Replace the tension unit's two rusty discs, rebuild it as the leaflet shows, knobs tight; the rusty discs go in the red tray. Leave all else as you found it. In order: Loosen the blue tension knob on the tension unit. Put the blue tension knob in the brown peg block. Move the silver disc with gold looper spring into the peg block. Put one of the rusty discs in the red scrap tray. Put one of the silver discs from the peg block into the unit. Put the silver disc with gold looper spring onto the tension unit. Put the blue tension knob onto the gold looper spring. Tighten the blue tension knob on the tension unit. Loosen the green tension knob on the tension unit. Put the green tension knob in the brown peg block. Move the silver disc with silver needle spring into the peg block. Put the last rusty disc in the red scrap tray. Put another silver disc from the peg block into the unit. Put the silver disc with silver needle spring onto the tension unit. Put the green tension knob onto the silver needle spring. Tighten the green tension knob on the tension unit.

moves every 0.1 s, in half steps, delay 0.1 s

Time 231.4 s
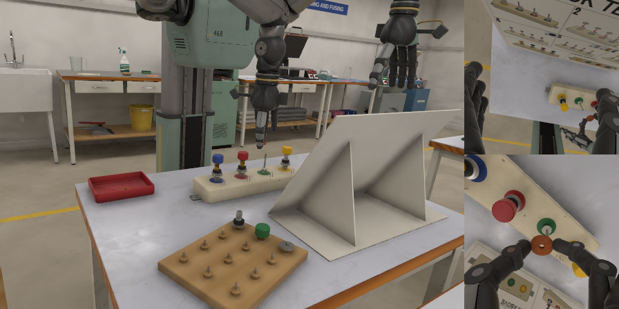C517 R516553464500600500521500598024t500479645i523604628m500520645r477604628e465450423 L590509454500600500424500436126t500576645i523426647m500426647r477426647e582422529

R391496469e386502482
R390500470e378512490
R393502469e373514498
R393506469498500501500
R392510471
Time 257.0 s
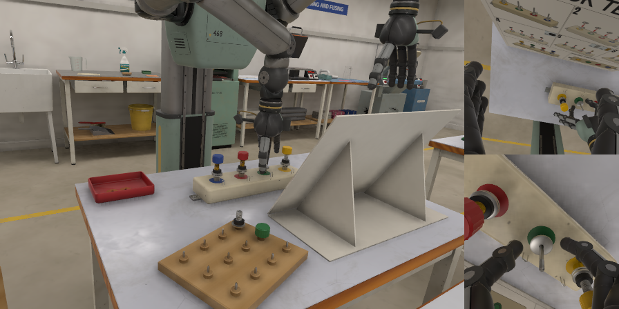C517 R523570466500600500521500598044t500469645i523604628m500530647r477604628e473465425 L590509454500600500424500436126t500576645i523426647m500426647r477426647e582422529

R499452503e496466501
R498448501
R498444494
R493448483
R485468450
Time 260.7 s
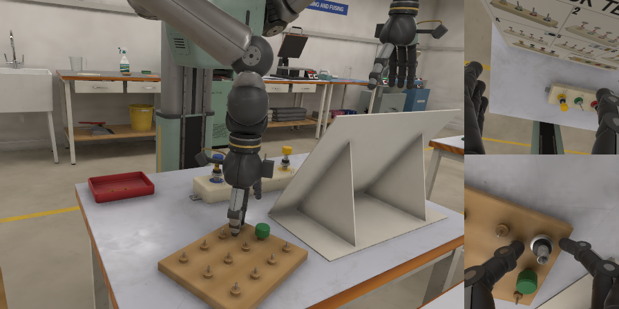C517 R505578399500600500521500598036t500473645i523604628m500526647r477604628e445466418 L590509454500600500424500436126t500576645i523426647m500426647r477426647e582422529

hold
hold
Rt500502500m500498500
R499498503t500503500m500497500
Rt500504500m500495499
hold
Rm500494498
Rm500493498
Rt500503499
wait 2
R499492503
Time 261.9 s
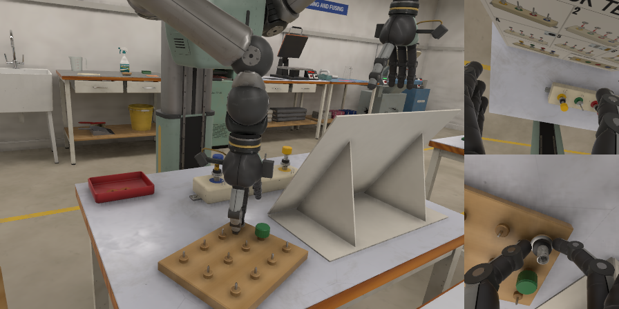C517 R505578399500600500521500598024t500479645i523604628m500520647r477604628e445466418 L590509454500600500424500436126t500576645i523426647m500426647r477426647e582422529

R499488503
R501480502
R501476502
R499482503
hold
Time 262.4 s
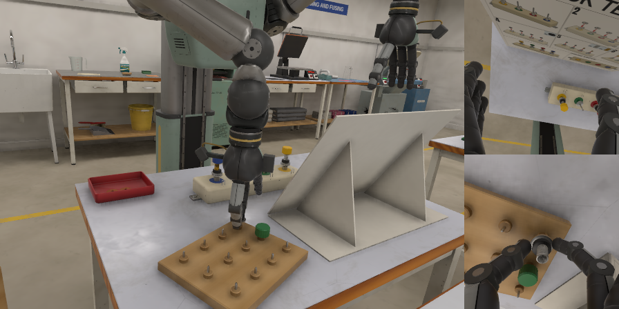C517 R505576399500600500521500598024t500479645i523604628m500520647r477604628e444464418 L590509454500600500424500436126t500576645i523426647m500426647r477426647e582422529

hold
hold
R502478510e507484502
R507458523
R514444548
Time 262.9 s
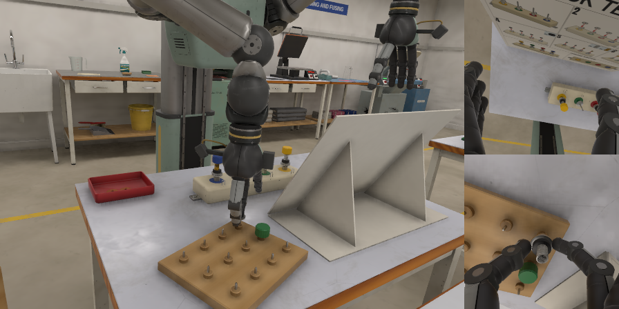C517 R505573399500600500521500598024t500479645i523604628m500520647r477604628e443462418 L590509454500600501424500436126t500576645i523426647m500426647r477426647e582422529

R519444576
R523446592
R525452598
R527458603
R527464603e539478506
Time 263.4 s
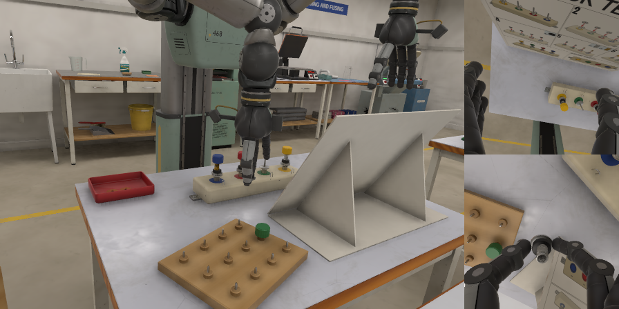C517 R510559419500600499521501598024t500479645i523604628m500520647r477604628e443455419 L590509454500600500424500436126t500576645i523426647m500426647r477426647e582422529

R529472607
R530480609
R528490611
R528496609
R526508599
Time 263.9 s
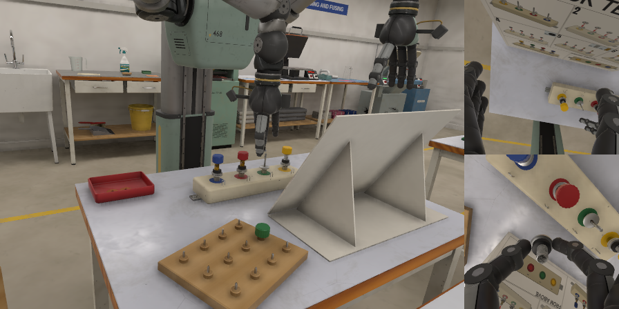C517 R518553448500600499521501598024t500479645i523604628m500520647r477604628e457452421 L590509454500600501424500436126t500576645i523426647m500426647r477426647e582423529

R521520586e567514519
R515526554e549516515
R505528524e521520505
R498518507e507514502
hold
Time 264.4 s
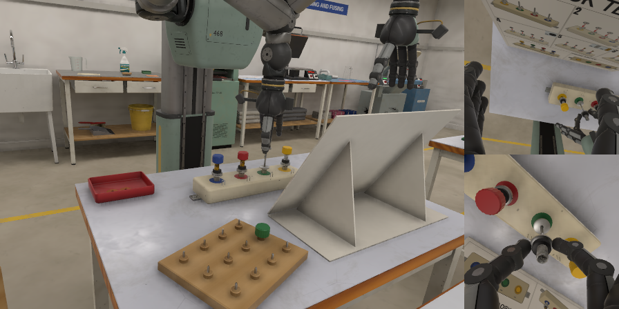C517 R523558466500600499521501598024t500479645i523604628m500520647r477604628e471456425 L590509454500600500424500436126t500576645i523426647m500426647r477426647e582423529

hold
R499500503
hold
hold
R500502500
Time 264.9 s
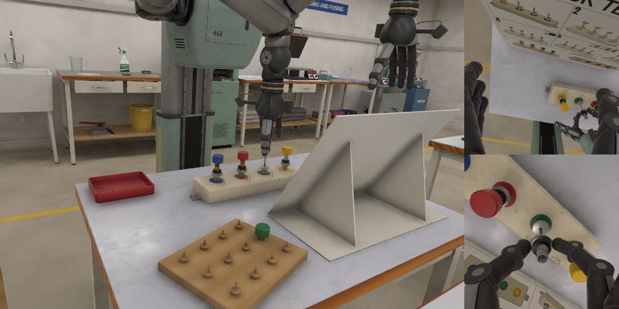C517 R523559466500600499521500598024t500479645i523604628m500520647r477604628e472456425 L590509454500600500424500436126t500576645i523426647m500426647r477426647e582422529

R500506500
R500510500
R499510503
R499504503
hold
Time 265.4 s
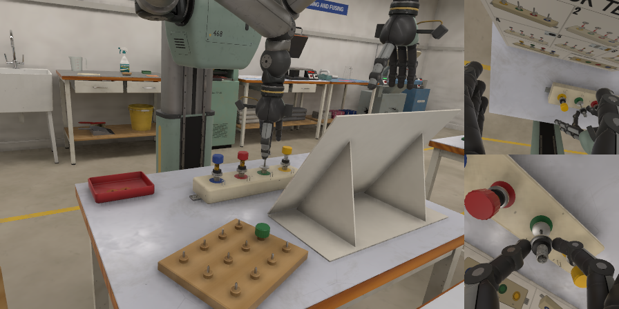C517 R523561466500600500521500598024t500479645i523604628m500520647r477604628e472458425 L590509454500600500424500436126t500576645i523426647m500426647r477426647e582423529

hold
R498504501
R498510501
R499512503
R499514503
R499520503
